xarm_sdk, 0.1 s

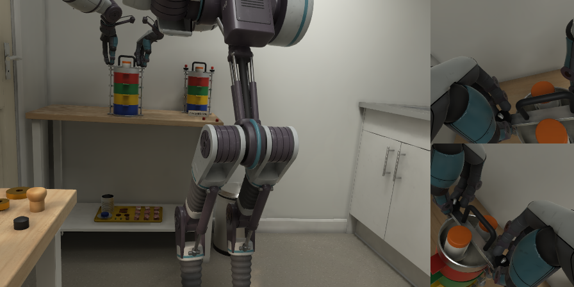R 686 231 1040, 2 11 -99, 93 37 6, 15, tips 20 40 152, 34 75 154, 8 75 153. L 699 379 1040, 6 -7 -100, -97 -23 -5, 16, tips 22 -41 152, 33 -78 154, 9 -79 154. Base. Camera -1094 407 1023, 93 -30 -20, -29 -95 7
right.set_servo_cartesian([685.5, 230.6, 1039.9, 176.7, -5.2, 111.9])
right.set_gripper_position(107)
right.move_thumb(19.9, 39.5, 152.3)
right.move_index(34.3, 74.9, 154.3)
right.move_middle(7.9, 75.0, 153.4)
left.set_servo_cartesian([698.9, 378.7, 1040.1, -177.2, -4.6, -77.1])
left.set_gripper_position(117)
left.move_thumb(21.9, -41.5, 152.3)
left.move_index(33.3, -78.0, 154.3)
left.move_middle(8.7, -78.5, 153.9)
base.move(0.0, 0.0, 0.0)

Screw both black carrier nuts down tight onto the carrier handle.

right.set_servo_cartesian([685.7, 229.6, 1039.9, 176.7, -5.2, 103.4])
right.set_gripper_position(2)
right.move_thumb(23.9, 57.5, 146.3)
right.move_index(32.3, 64.9, 150.3)
right.move_middle(8.8, 67.0, 150.4)
left.set_servo_cartesian([699.4, 378.2, 1040.1, -177.3, -5.0, -94.1])
left.set_gripper_position(6)
left.move_thumb(24.9, -66.5, 143.3)
left.move_index(31.3, -64.0, 150.3)
left.move_middle(7.7, -65.5, 148.9)
